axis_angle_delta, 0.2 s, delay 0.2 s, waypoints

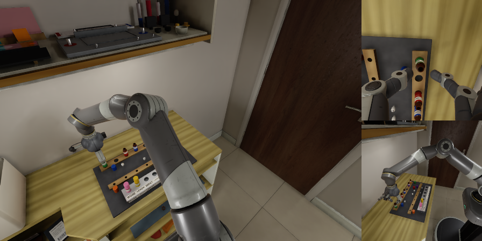R 726 161 108, 7 1 -100, 100 7 7, 34, tips 0 -30 176, 30 124 157, 0 28 178, -30 125 157. Base. Camera 11 110 841, 64 -42 -65, -56 -83 0

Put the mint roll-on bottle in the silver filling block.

position: 0.0 0.0 -3.1; rotation: 0.30 -0.94 0.17 0.1; gripper: 3.3; thumb: 0.0 0.0 0.0; index: 0.0 -0.1 0.0; middle: 0.0 -0.1 0.0; ring: 0.0 0.0 0.0
base: 0.1 0.0 -0.1
